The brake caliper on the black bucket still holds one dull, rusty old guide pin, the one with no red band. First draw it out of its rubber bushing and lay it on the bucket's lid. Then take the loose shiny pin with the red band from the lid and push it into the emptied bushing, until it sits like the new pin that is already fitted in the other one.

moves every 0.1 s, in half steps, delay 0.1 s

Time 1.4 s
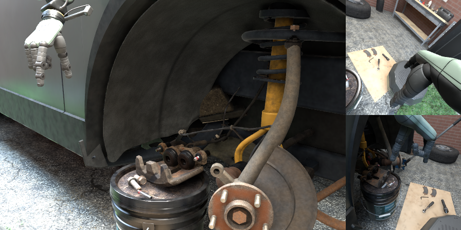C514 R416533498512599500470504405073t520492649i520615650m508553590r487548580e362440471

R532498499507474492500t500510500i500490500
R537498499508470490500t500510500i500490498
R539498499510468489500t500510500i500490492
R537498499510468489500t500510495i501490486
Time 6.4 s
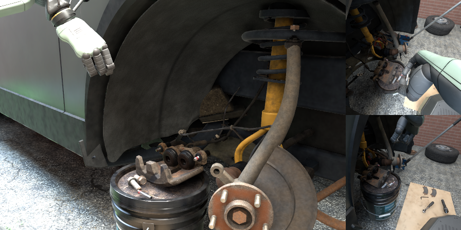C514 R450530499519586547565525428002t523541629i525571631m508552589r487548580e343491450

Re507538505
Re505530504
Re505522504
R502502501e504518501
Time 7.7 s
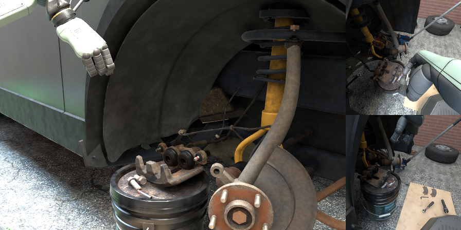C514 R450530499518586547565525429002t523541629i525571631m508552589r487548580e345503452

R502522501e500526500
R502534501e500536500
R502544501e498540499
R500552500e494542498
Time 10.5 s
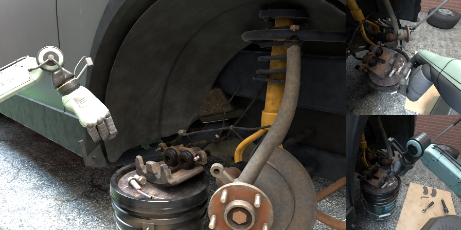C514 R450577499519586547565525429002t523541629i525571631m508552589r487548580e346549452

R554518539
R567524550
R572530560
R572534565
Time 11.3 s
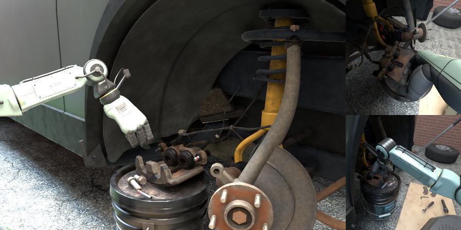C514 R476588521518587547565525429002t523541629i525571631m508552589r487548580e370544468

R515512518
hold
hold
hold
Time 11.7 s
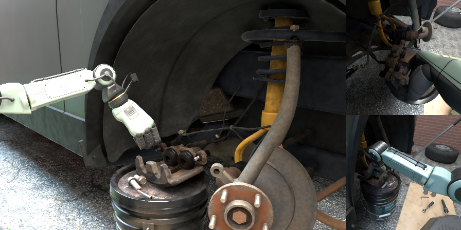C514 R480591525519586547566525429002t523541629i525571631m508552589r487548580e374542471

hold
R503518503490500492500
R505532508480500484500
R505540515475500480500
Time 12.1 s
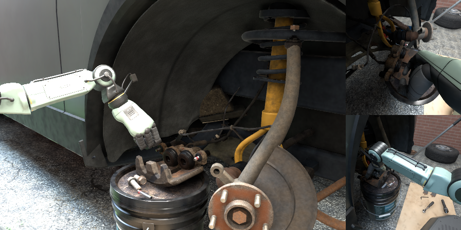C514 R480592525520587546566523428002t523541629i525571631m508552589r487548580e374542471

R508538514475498480500
R508530514480498484500
R510520514488500487500
R510512512495500490500
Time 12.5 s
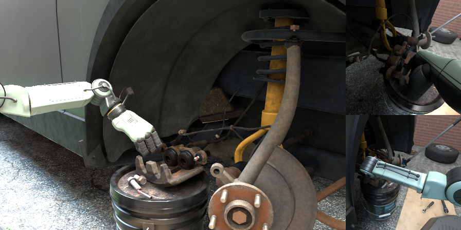C514 R482600527531590530568501427002t523541629i525571631m508552589r487548580e374541476

R511506510501500492500
R510500512503500492500
R510498512503500492500
R510500512503500492500
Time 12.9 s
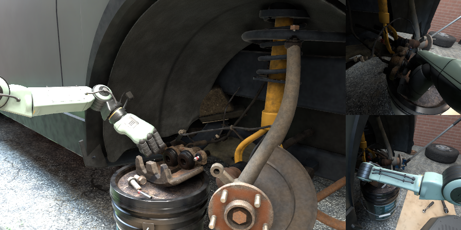C514 R485602530538588527568493427002t523541629i525571631m508552589r487548580e376540479

R511500510502500494500
hold
R503500503
Ri499501501
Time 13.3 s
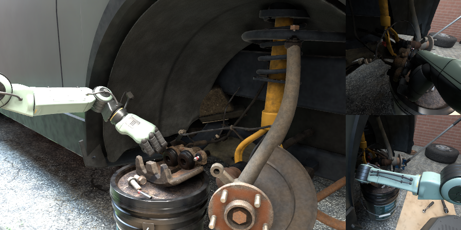C514 R487602532542586528567491427001t523541629i525571630m508552589r487548580e377539480

hold
Rt500502500i500499501
Rt500505500i501495500
hold
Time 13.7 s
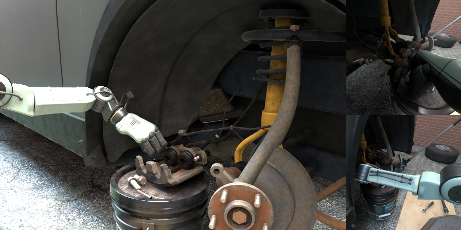C514 R487602532542586528567491427000t523542629i524570631m508552589r487548580e377539480

Rt500504500i500499500
Rt500499500i500499500
Rt500505497i501493497m500500499r500500498
R502502501t500503498i501495498m500500497r500500497
R505502504503498499500m500500497
R508502507504498495500t500504498i501495497m500500497r500501498
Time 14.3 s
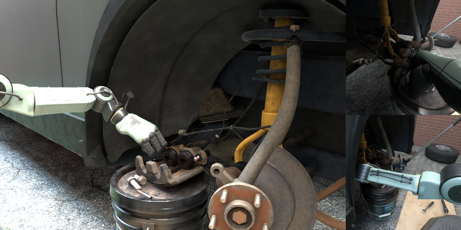C514 R487602532542586528567491427000t522545629i525568631m508552588r487548578e377539480

R512502509504500495500i501494497m500500498r500501498
R510502508t501506497m500500498
R494504493499498508500
R477504477494498517500
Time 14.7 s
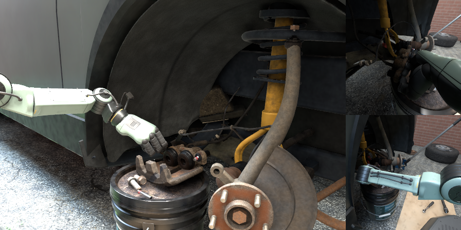C514 R488602533544585530567491426000t522544629i525567631m508553585r487549575e377539480

R472506471491500524500t500508496i501492496m500500499r500500498
R480504478489500530500
R491500488490498533500t500506498i501494497m500500498
R493500491490498533500i501493497r500500499
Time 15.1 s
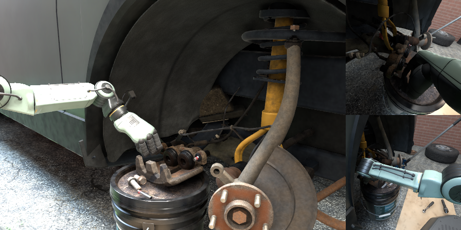C514 R482603528527593525568500427000t523549627i525564629m508553583r487549574e377540479

R494498493490498526500t501507497
Rt501508496i502491495m500500499
Rt501509496i502491495r500500499
Rt501510495i502490494m500500499
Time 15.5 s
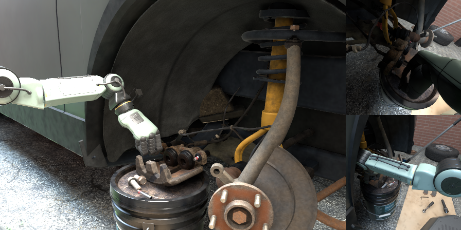C514 R481603526512597520569506428000t523549627i525563630m508553582r487549573e382537481

Rt501508496i501492495m500500497r500501497
R501500503503502491500t501504497i501495497m500500499r500500499
R502500505506502479500t500497499i500503499m500500503r500499503
R502502505508502471500t500491501i499510501m500500507r500499507
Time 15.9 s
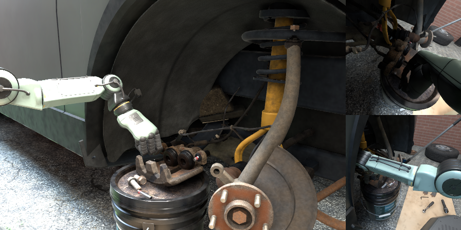C514 R481603527517596522568504427000t522549627i526563630m508553580r487550571e381537481

R504502508509504469500t500490502i499511502m500500508r500499507
R507502511509504476500t500493502i499507502m500500506r500500505
R510500512506500483500i499502500
R514500514504500489500
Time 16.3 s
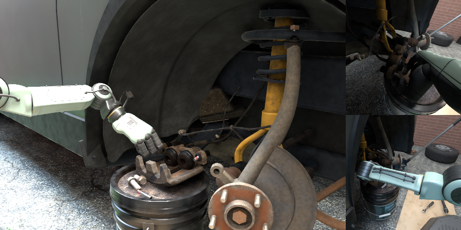C514 R483603529536589526567495426004t522540628i525573631m508552589r487549579e375540478

R514498514503500491500
R513498516503500492500t500501500
R514500514503500492500
R510500508
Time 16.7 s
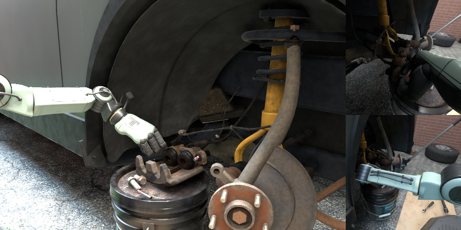C514 R487602532542586528566492426004t522540629i524573631m508552589r487549579e376539480

R505498504
hold
Ri500500501
Ri500501501
Rt500504500i500498501
Ri501496500
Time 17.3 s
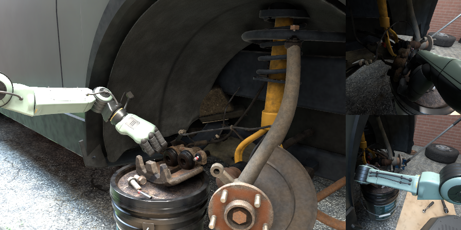C514 R487602533544585528566491425003t522540629i524572630m508552589r487549579e377539481

Rt500504500
Rt500504500i501496500
Ri500501500
Rt499500500
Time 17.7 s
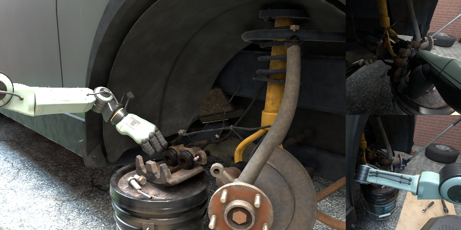C514 R488602533544585528566491426000t522545629i525568631m508552589r487549579e377539481

Rt501504497i501494497m500500499r500500499
Rm500500497r500500497
R502502501t501504497i501493497m500500496r500500496
R503502503503500499500t501506497i501493497m500500496
R505502504t501507497i501492497m500500497r500500498
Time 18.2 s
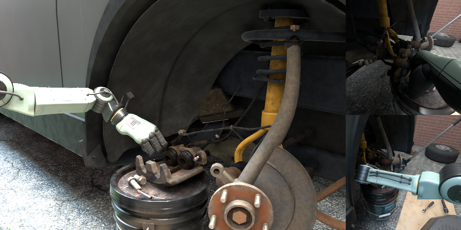C514 R488602533544585529566491425000t522545628i525568631m508552586r487549576e377539481

R507504505i501492496m500500497r500501498
Rt501508496
hold
Rt502510495i502491495m500500499r500500499
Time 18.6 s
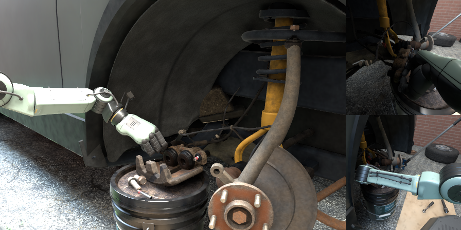C514 R488602533544585529566491425000t522545629i525568630m508553583r487550574e377539481

hold
R505504504500498500500t502511495i502490495m500500499r500500498
hold
Rt501512494i502489494m500500498
R504504501
R500504500t502513493i503488493
R501506498
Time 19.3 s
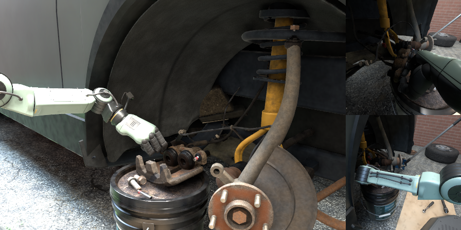C514 R488602533545584529566491426000t522545629i525568630m508553580r487550572e377539480

R501506498t502514492i502487492r500501499
R497506497
R492506493t501516491i500486492m500501499
R491506490
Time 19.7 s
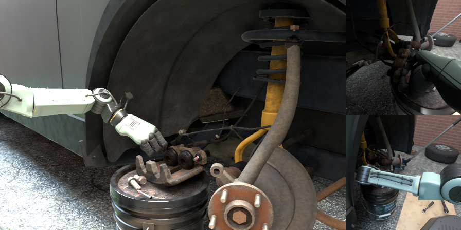C514 R488602532545584529566491426000t523545629i526567630m508553580r487550571e376539480

R494504493i500484490r500500499
Rt501518489i493487493m500500499
Rt504519488r500500499
Rt504518489i499490496m500500499r500500499
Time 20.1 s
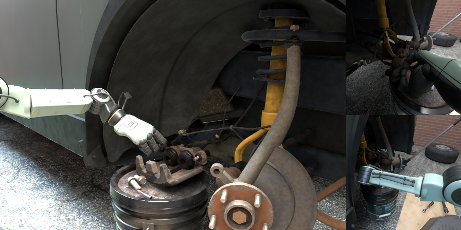C514 R486602532545584530566491426000t521547629i529560626m508553579r487551570e375540479

R501504496t503514492i498492497m500500501r500500501
R503500497t502505497i497499500m500499506r500499505
R504502499497502503500t502496501i497508503m500500507r500497508
R505504504492506504500t502494501i497510503m500500507r500498508
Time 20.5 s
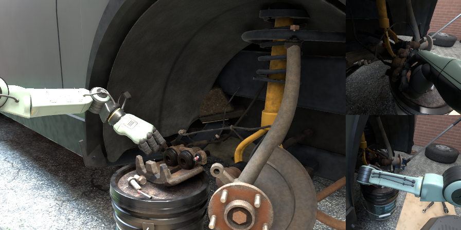C514 R486601532544585530567491426000t520548628i527560627m508553580r487550571e375540479

R506506507491506501500i498509503m499500506
R506510507492502497500i498508503m499500503
R504512506497500497500t500499500i499506503m500500502r500500501
R505504504i500502501
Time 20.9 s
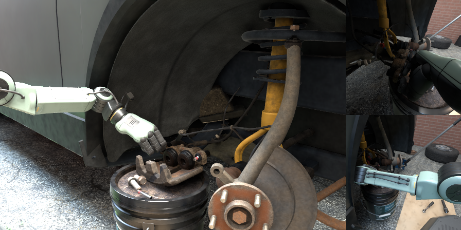C514 R487602532545586524564487425000t522542629i524570630m508553589r487548579e378538483

R506502502i500500501
hold
hold
R503502503t500501500
Rt500504500i500496500
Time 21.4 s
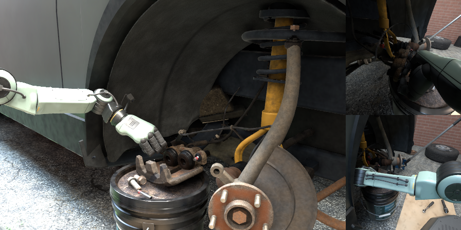C514 R488603533546586523564486424001t522542628i524570631m508553589r487548580e378537483

Rt500505500i501495500
R504502501i500501500
Rt501503498i501496498
Rt502509494i502490494m500500497r500500497
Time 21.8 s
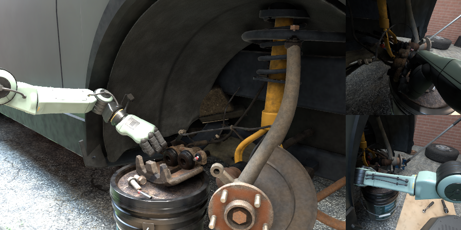C514 R488603533546586523564486424000t522545629i524569631m508553589r487548580e379537483

Rt502515491i503484491m500500496r500500496
R503502503t502516491i503484490
Rm500500496r500500496
Ri502484490m500500496
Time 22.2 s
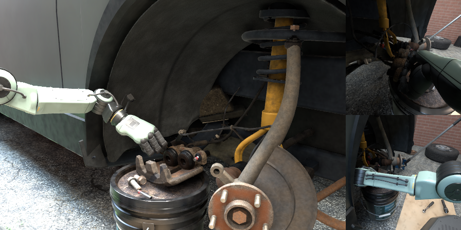C514 R488603533546586523563486424000t523546628i526568630m508553585r487548576e379537483

Rm500500496r500500497
Rm500500496r500501497
hold
Rm500500497r500501497
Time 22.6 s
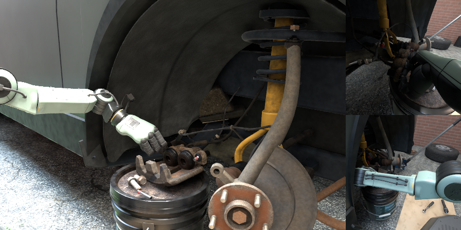C514 R488603533546586523564486424000t522546628i525568630m508553580r487549571e379537484

R494502493500498506500m500500497r500501497
R482502480500496513500
R479502477500498513500m500501498r500501498
hold
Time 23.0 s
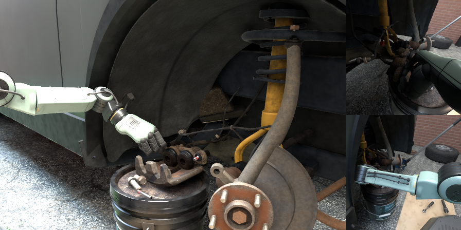C514 R487603532542587524565489425000t523546628i525567630m508553577r487550568e378538482

hold
hold
hold
R495506492494492498500
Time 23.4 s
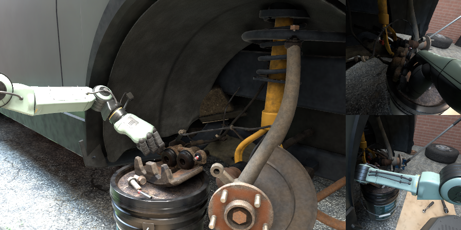C514 R485603531540589524566490425000t523546628i525567630m508554576r487551567e377539481

R495508492491486497500
R496510494491492497500
R496512494491498497500
R494512493
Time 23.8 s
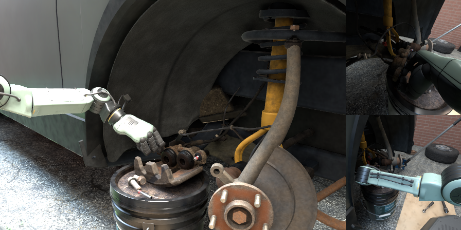C514 R485603530541589521570484431000t524546628i525567630m508554576r487551567e376540480

R491512490
R491512488501502504500
R490512488504500508500
hold
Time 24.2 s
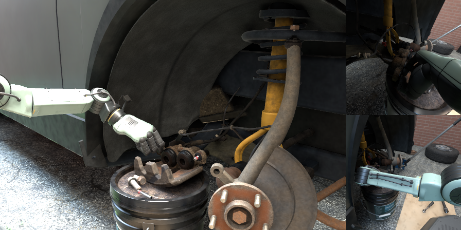C514 R485603530540589521570484431000t524546628i525567630m508554576r487551567e376539480

hold
hold
R491514490496502501500
R491518490492502499500
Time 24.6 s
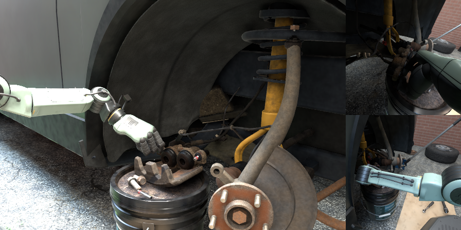C514 R484603530539590521571486431000t525546628i525567630m508554576r487551567e375540480

R489522490491502497500
R487524489490502498500
R486524486496502505500
R487524484503500510500
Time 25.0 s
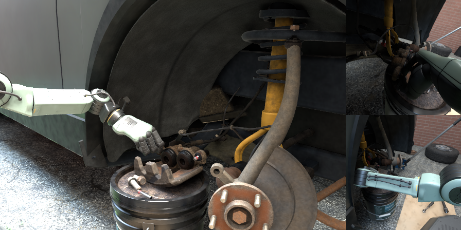C514 R484603530541590516570480431000t526546627i525567629m508554576r487551567e376539481

R488522487504500508500
hold
hold
hold
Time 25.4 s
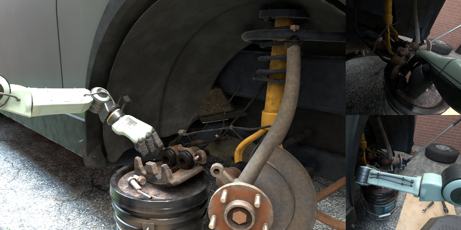C514 R483604529538591518570484431000t525546627i525567629m508554576r487551567e376540480

R490518486502500505500
R486514480507498511500
R483508477505498517500
R485504477503500520500
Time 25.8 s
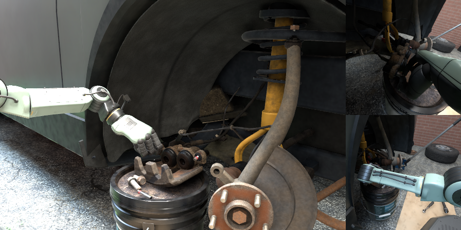C514 R482604527533592522572490431000t525546628i525567629m508554576r487551567e374541478

R490500486503500516500
R496498492
R497498497501500503500
hold
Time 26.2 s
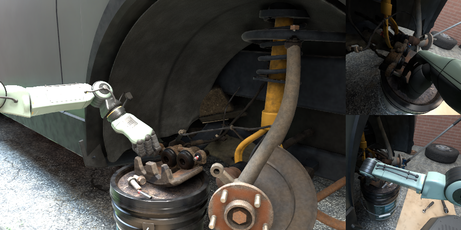C514 R480604525525594523573498431000t524546628i525567630m508554576r487551567e375541476

hold
hold
R498500495498500512500
R495500492495498526500
R493498489492496529500t501514492i503486492r500501500
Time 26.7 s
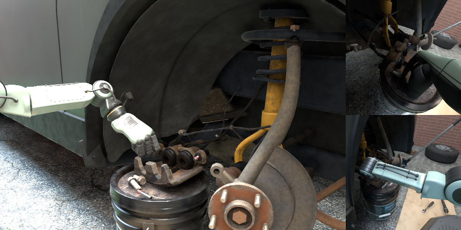C514 R479604525521595523572500431000t524546628i525567630m508554576r487551567e376541476

R490500486490498528500t500510495i501489495m500500499r500502499
R487500484489498524500t500506497i501493497
R486500486492498516500
R491500490495498509500
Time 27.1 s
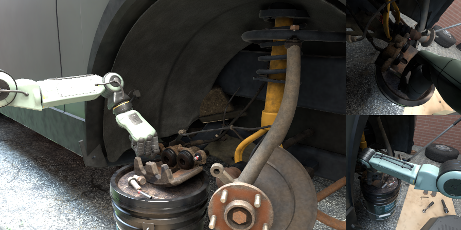C514 R476603522501599517573511432000t524546628i525567630m508554575r487552567e381538479

Rt501509495i502491495r500499501
R502500501t501511494i502489494m500500501
Rt500507496i501493496
hold
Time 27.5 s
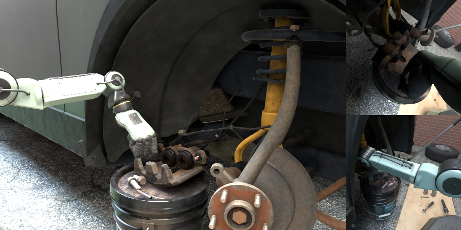C514 R475604520497599514573512433000t524546628i525567630m508554575r487552567e382537479

hold
R500484494507504505500t501507496
R498466487512506509500
R501454475515510512500t501508496i502492496
